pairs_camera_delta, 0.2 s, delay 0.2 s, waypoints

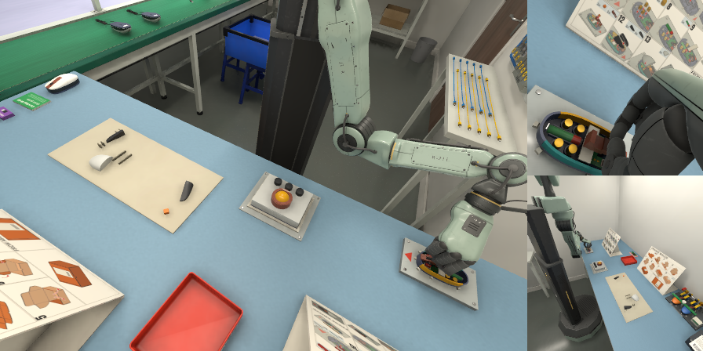R 447 216 629, -11 64 76, -59 58 -57, 0, tips 22 48 128, 25 62 130, 8 54 78, -13 51 69. Base. Camera 621, 11 -64 -76

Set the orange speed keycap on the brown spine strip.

position x=-73 y=-11 z=-15 rotation rx=+3.7 ry=-3.0 rz=-3.1 grip=+5 thumb thumb_x=+0 thumb_y=-10 thumb_z=+1 index index_x=-2 index_y=+13 index_z=+1 middle middle_x=+0 middle_y=-1 middle_z=+6 ring ring_x=+0 ring_y=-3 ring_z=+9 | base forward=+0 left=+0 turn_left=+0.0
